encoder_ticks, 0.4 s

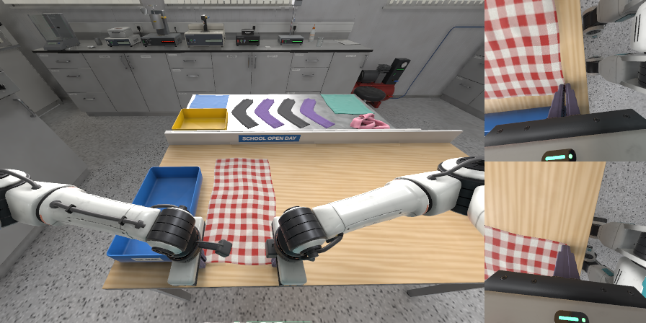R joints 75 33 -106 132 -118 81 13, 267 -98 14, 3 1 -100, -100 0 -3, 0. L joints 71 37 -103 134 60 -84 11, 268 118 14, 4 0 -100, -100 0 -4, 5. Torso joints 379. Base. Head 0 46. Camera 150 0 549, 70 0 -72, 0 -100 0
2896,2418,842,3549,705,2974,2201,0,2858,2471,874,3572,2730,1093,2168,5,379,0,0,2048,2047,2568

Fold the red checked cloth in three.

2911,2421,858,3560,729,2987,2201,0,2874,2475,892,3583,2761,1082,2166,5,379,0,0,2048,2047,2568
